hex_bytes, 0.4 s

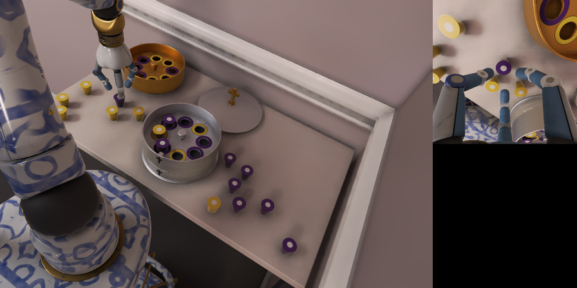R -199 589 664, 1 100 -1, 99 -1 -17, 43, tips 0 -30 146, 25 14 147, -26 15 147. Base. Camera 664, 11 77 63, 99 -14 0

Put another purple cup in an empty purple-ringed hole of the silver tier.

8317CD895800800800B35800800800800800800800800800800800800
